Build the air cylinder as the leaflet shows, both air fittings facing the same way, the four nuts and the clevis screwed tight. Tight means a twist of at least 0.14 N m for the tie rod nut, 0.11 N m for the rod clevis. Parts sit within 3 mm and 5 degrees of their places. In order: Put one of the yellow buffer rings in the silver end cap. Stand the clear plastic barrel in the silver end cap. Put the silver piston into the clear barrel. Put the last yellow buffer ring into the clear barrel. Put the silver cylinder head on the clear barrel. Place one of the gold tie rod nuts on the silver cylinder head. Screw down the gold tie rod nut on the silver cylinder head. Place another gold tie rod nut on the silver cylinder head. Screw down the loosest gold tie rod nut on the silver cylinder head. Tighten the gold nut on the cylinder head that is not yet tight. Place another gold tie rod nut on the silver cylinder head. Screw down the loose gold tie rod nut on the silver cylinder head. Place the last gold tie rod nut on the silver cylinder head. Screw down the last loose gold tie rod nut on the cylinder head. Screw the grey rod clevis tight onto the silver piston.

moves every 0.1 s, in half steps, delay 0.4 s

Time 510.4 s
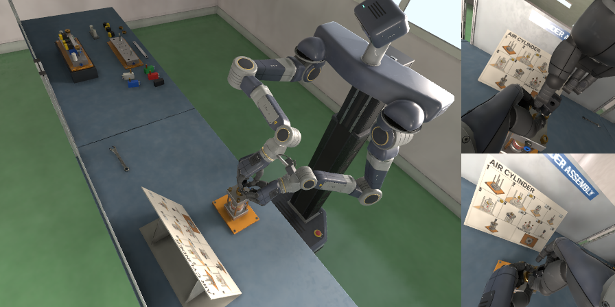C549 R541722406500600500405501468019t515523625i515571626m506543574r490541566l479539560e529659482 L538736408420542542546499589003t515466623i516442625m506455562r490457556l478458551e666741418

R522498419e527506427
R546498444t504502500
R546498496t506506500
R518498553t502502500
R480498583t500500499e473492569
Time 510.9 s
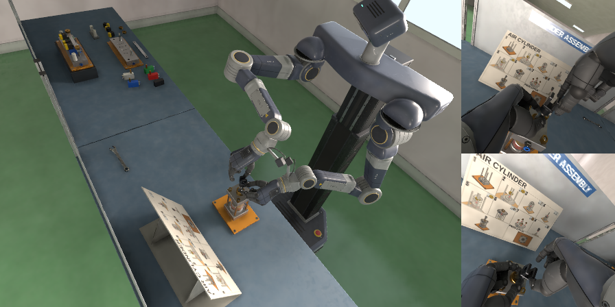C549 R534722408501600501405501468024t509518625i515571626m506543574r490541566l479539560e526658490 L538736409419542541545499589002t515465623i516441625m506455562r490457556l478458551e666741418

R459500558t499499500
R460498508
R488498447
R522500417e529506423
R544498446
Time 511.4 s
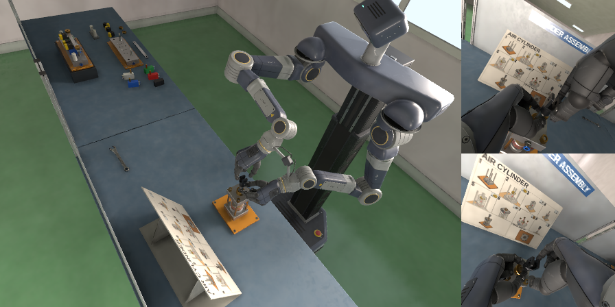C549 R537722414500600500405500468020t516523624i515572626m506543574r490541566l479539560e526658490 L538736409420542542546499589003t515466623i516442625m506455562r490457556l478458551e666741418

R546496500t503503500
R516498555
R480498583e471490573
R460500556
R460500506
